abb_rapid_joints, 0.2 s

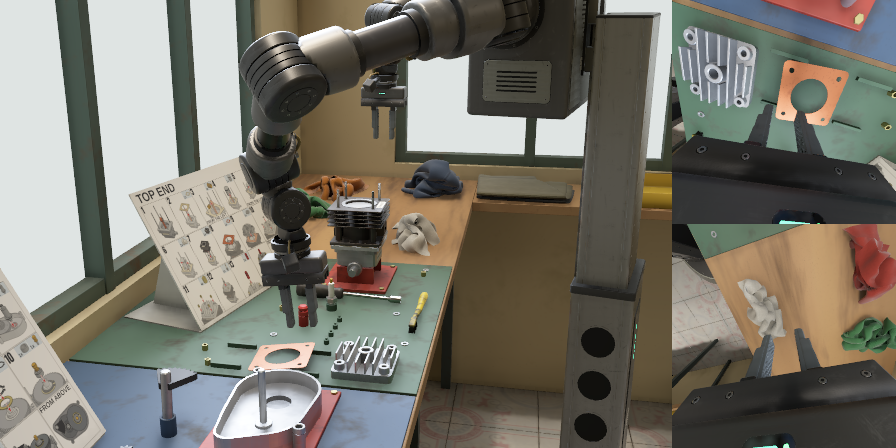R joints 108 40 -127 111 -62 4 -122, 488 -310 1091, 0 0 -100, 98 18 0, 30. L joints 73 55 -122 103 -50 -14 59, 355 405 881, -11 -2 -99, 96 25 -11, 31. Torso joints 923. Base. Camera -261 1545 1435, 41 -87 -28, -90 -43 -1
T_ROB_R: MoveAbsJ [107.7,39.5,-126.8,110.7,-61.8,3.9,-122.3], vmax, fine, tool0;
T_ROB_R: g_MoveTo 30.0;
T_ROB_L: MoveAbsJ [73.2,55.1,-122.4,103.3,-49.9,-13.7,58.9], vmax, fine, tool0;
T_ROB_L: g_MoveTo 30.9;
Set_torso [923.2];
Set_base [0.0,0.0,0.0];

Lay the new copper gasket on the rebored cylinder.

T_ROB_R: MoveAbsJ [107.7,39.5,-126.8,110.6,-61.8,4.0,-122.4], vmax, fine, tool0;
T_ROB_L: MoveAbsJ [72.4,56.1,-122.1,101.7,-49.1,-13.1,59.3], vmax, fine, tool0;
